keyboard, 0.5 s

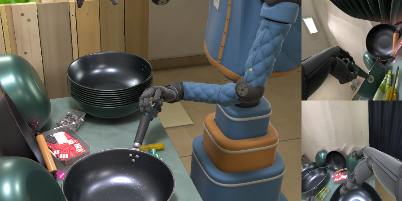R -177 589 1685, 14 64 -75, -94 -14 -30, 96, tips 17 -13 122, 29 106 123, 6 107 125, -18 107 121. L 4 873 1397, -26 34 -91, 48 86 19, 24, tips 16 -28 122, 26 -70 124, 6 -67 123, -13 -40 63. Camera 1008, 1 51 86, 100 -1 0

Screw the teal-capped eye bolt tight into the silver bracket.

L> k14 e20 l52 x15 thumb 0 1 0 index 0 -1 1 ring 0 -1 -4
